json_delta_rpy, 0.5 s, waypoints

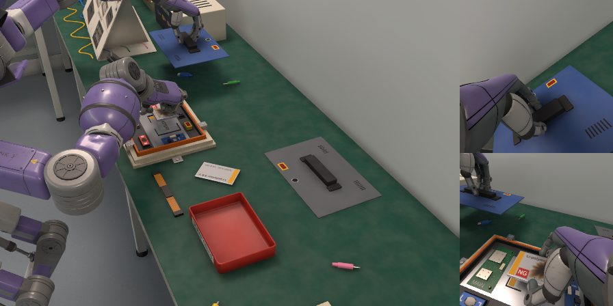R 515 113 55, -14 40 -91, 94 35 1, 31, tips 16 16 109, 16 79 109, 6 45 63, -11 43 56. L 580 394 118, 0 0 -100, -94 -34 0, 21, tips 15 -27 124, 21 -63 126, 4 -63 125, -12 -63 122. Base. Camera 647 -1016 768, 3 80 -61, 100 -5 -2

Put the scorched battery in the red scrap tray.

{"right": {"position": {"x": 28.6, "y": -72.9, "z": 19.9}, "rotation": {"roll": 0.8, "pitch": -0.5, "yaw": -16.1}, "grip": 0.17, "thumb": {"thumb_x": -0.3, "thumb_y": 16.0, "thumb_z": -5.0}, "index": {"index_x": 2.2, "index_y": -15.9, "index_z": -5.3}, "middle": {"middle_x": 0.0, "middle_y": 0.1, "middle_z": 0.0}, "ring": {"ring_x": 0.0, "ring_y": 0.0, "ring_z": -0.1}}, "left": {"position": {"x": -0.3, "y": -0.1, "z": 0.8}, "grip": 0.06, "thumb": {"thumb_x": -0.8, "thumb_y": -14.0, "thumb_z": -3.3}, "index": {"index_x": -0.7, "index_y": 6.3, "index_z": -1.6}, "middle": {"middle_x": 0.5, "middle_y": 6.1, "middle_z": -2.7}, "ring": {"ring_x": 0.3, "ring_y": 2.2, "ring_z": -1.0}}, "base": {"forward": -0.2, "left": -0.1, "turn_left": 0.0}}
